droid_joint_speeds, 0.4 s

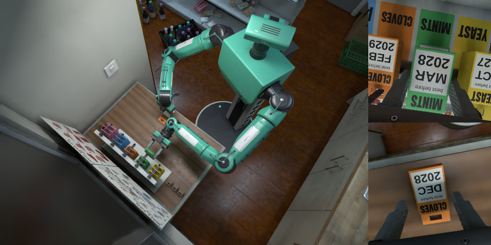R joints 38 34 -51 111 51 -106 38, 503 -166 72, 0 0 -100, -32 95 0, 67. L joints 70 16 -97 89 -4 -92 103, 732 56 178, 92 31 -26, -32 95 0, 55. Torso joints 742. Base. Camera 745 407 1441, -20 -30 -93, -85 53 1

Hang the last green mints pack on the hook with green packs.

[0.00, -0.01, 0.00, -0.01, -0.01, 0.00, 0.00, 0.39, -0.01, 0.01, 0.00, 0.01, -0.01, 0.00, 0.00, 0.53, 0.000, 0.000, 0.000, 0.000]
